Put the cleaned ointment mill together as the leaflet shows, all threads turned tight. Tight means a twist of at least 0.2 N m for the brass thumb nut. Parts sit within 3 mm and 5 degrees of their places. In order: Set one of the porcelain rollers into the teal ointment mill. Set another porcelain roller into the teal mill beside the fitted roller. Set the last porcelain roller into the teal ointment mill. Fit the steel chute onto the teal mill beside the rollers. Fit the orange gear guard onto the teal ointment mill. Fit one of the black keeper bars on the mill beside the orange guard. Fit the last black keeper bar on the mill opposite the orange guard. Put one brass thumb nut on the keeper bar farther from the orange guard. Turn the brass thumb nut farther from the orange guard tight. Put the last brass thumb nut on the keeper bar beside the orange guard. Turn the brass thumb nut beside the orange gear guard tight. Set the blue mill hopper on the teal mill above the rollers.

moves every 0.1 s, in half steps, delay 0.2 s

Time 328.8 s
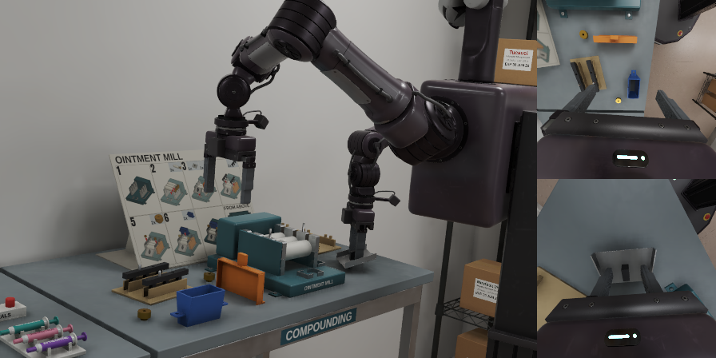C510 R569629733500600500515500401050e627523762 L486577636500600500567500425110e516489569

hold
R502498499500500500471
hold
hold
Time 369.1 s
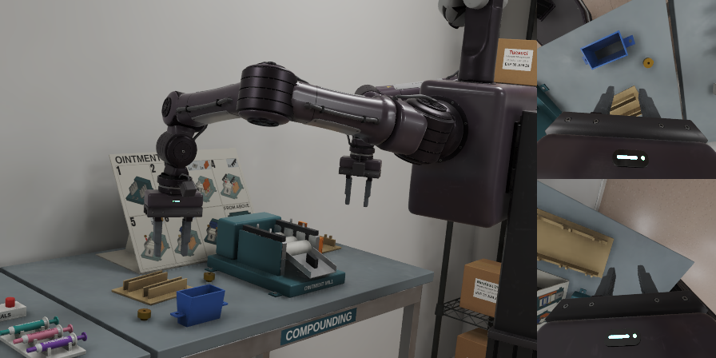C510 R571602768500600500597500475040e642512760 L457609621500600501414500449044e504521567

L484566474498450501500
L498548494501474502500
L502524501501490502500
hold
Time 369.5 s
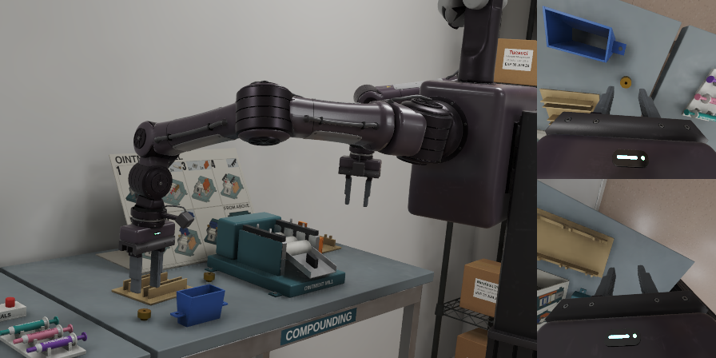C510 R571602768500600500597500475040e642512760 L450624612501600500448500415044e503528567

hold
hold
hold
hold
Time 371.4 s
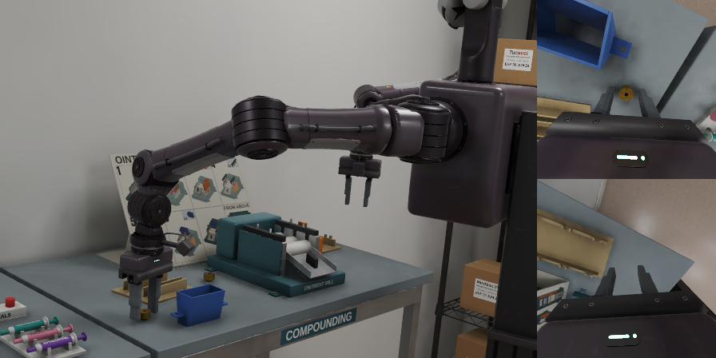C510 R571602768500600500597500475040e642512760 L450634612500600500450500413044e502532570

L502498499500500500474
hold
hold
hold
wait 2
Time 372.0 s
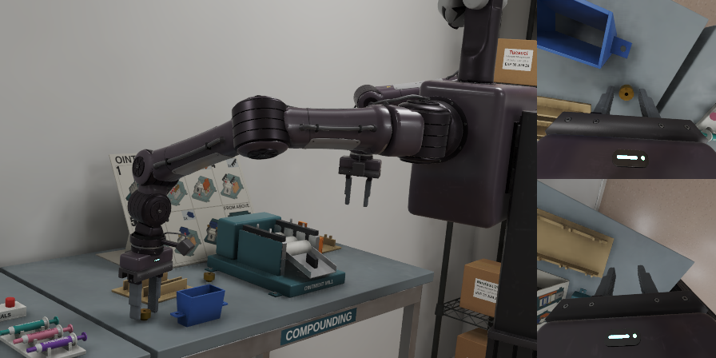C510 R571602768500600500597500475040e642512760 L450634612500600500450500413033e502532570

hold
hold
L504494501
L507472504500502500500
L514446512e501474498
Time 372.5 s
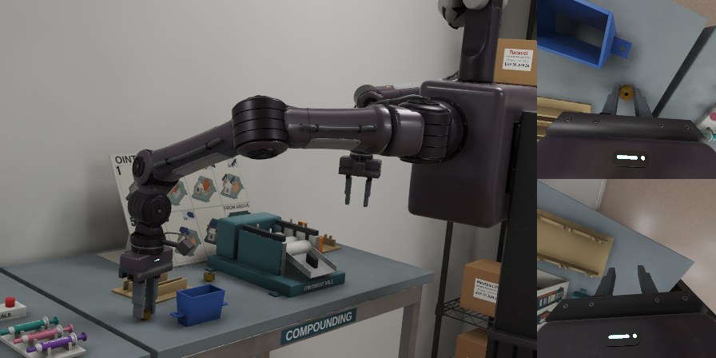C510 R571602768500600500597500475040e642512760 L450634613500600500450500414026e502532570

L534432538500506500500e501470502
L555432563500508500500e498472509
L566440578500510500500e495478518
L569450583500510500500e492480530
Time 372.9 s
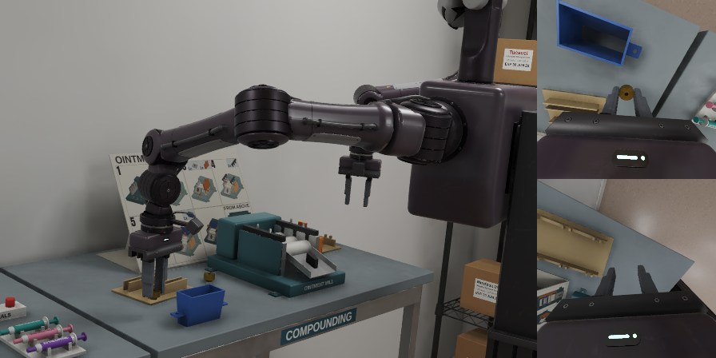C510 R571601768500600500597500475040e642512760 L457621621500600500446500416026e503526568

L572458585500512500500e491468545
L572458587500512500500e492458555
L572458587500512500500e493458561
L574458584501512498500e496466562
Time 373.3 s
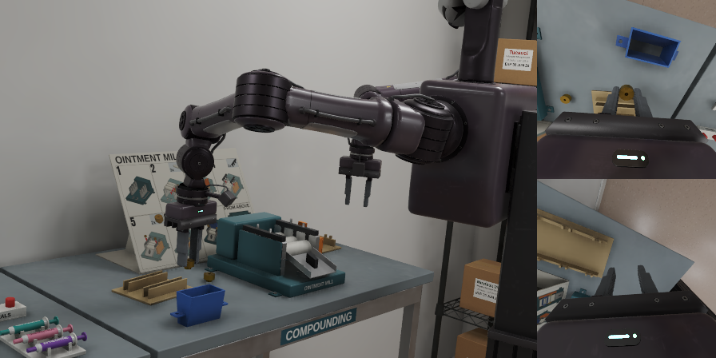C510 R571602768500600500597500475040e642512760 L472611640499600500439499421026e502519576

L574458584501512498500e500462569
L572460585500512500500e504462576
L572460585500512500500e507468579
L572460585502512499500e515464583
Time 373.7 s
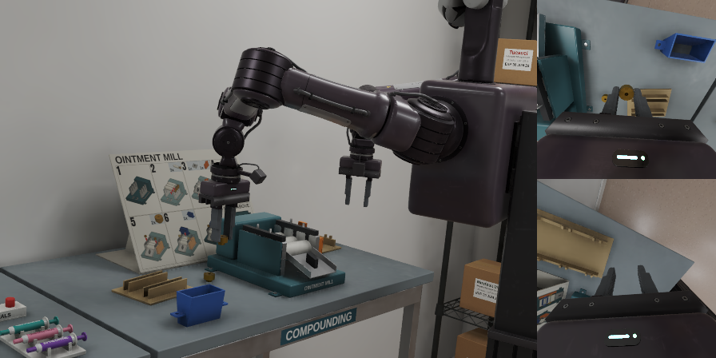C510 R571602768500600500597500475040e642512760 L488602660500600500432500427026e502510590

L572462585502512499500e521464583
L569468583500510500500e522480585
L564488575500508500500e520496580
L554510561502506499500e517508570
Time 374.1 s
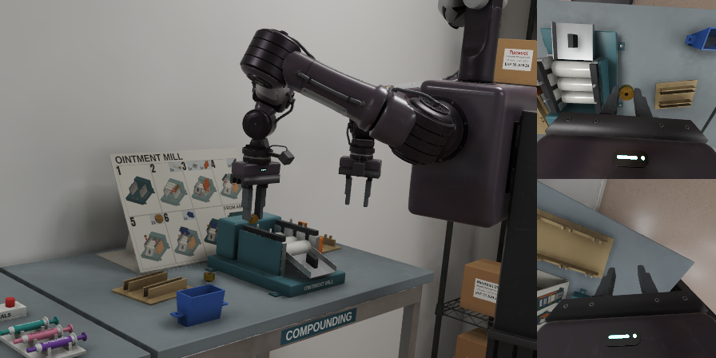C510 R571602768500600500597500475040e642512760 L504594679500600500426500433026e506503608

L532526536502504499500
L509534510
L499522496
L500506494
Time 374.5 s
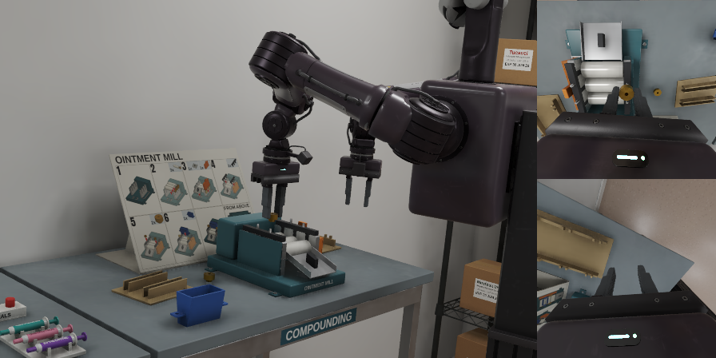C510 R571602769500600500597500475040e642512760 L511599689500600500424500435026e507505618

hold
hold
L502498499500502500500
L499500498
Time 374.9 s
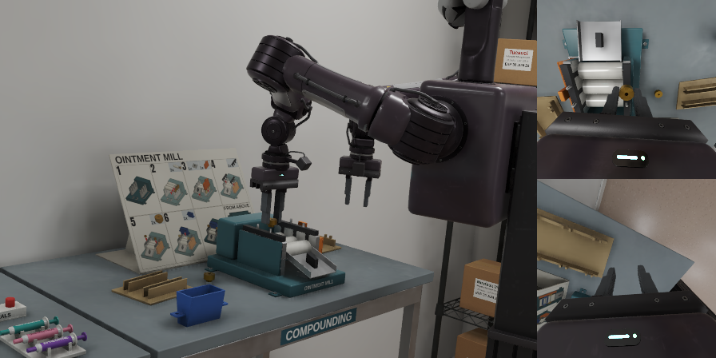C510 R571602768500600500597500476040e642512760 L511600688500600500424500435026e507506618

L499502496
L501504496
L501506496
L501506498
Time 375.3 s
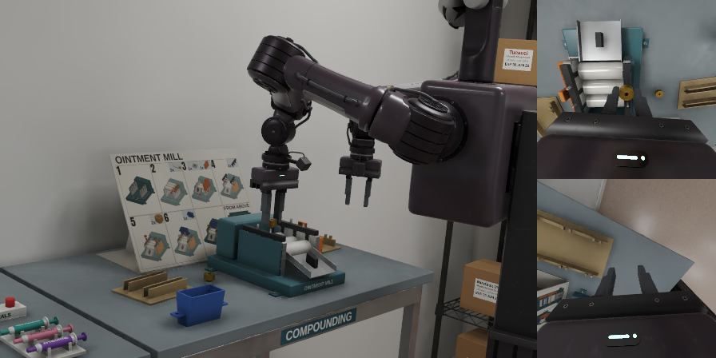C510 R571602768500600500597500475040e642512760 L511601689500600500423500436026e507506618

L501506498
L501508498
L501510498
hold
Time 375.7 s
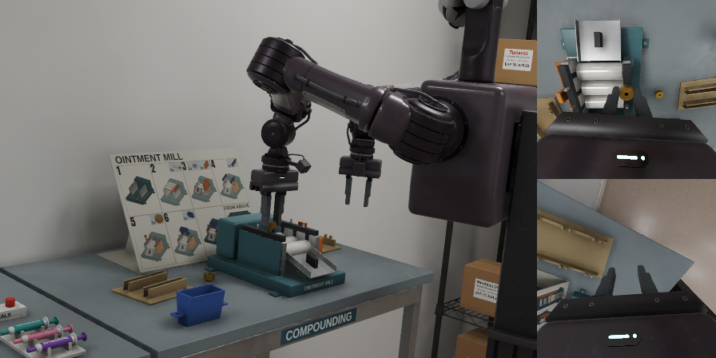C510 R571602768500600500597500475040e642512760 L511602688500600500423499436026e507507618

hold
L504502499500550500500
L504502499500598500500e512480511
L504502499500616500500
